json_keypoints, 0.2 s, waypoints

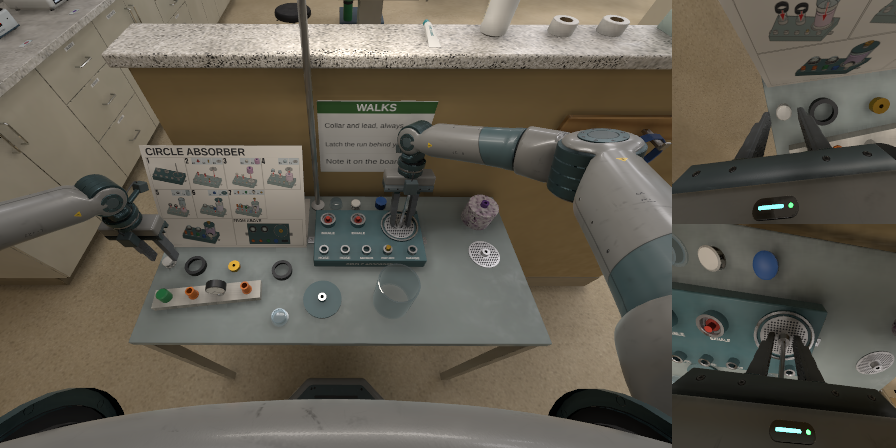R 619 -190 59, -28 1 -96, -1 -100 0, 34. L 509 485 47, 0 0 -100, 0 -100 0, 50. Base. Head 0 55. Camera 128 2 751, 57 0 -82, 0 -100 0
{"right": {"points": [651.8, -190.6, 174.1, 618.9, -162.7, 58.9, 618.5, -217.0, 58.7]}, "left": {"points": [508.8, 484.6, 166.6, 509.2, 450.2, 46.5, 509.0, 520.2, 46.8]}, "base": [0.0, 0.0, 0.000], "head": [0.002, 0.959]}

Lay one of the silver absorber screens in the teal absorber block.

{"right": {"points": [652.0, -190.2, 176.2, 619.4, -161.9, 61.0, 618.3, -216.2, 60.8]}, "left": {"points": [508.7, 484.8, 166.6, 509.1, 450.4, 46.4, 508.9, 520.4, 46.8]}, "base": [0.0, 0.1, 0.000]}
